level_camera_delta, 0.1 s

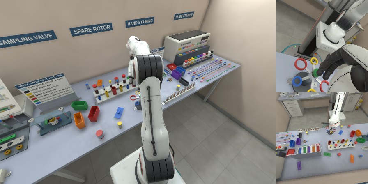R 12 531 599, -1 100 -1, 15 -1 -99, 49, tips 21 31 177, 34 101 178, 9 102 178, -14 56 93, -31 56 85. Base. Head -32 45. Camera 702, 0 71 71, 100 0 0

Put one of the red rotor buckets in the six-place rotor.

R496503516500483500501t500500500i500499500m500500500r500500501l500500500 B500500500
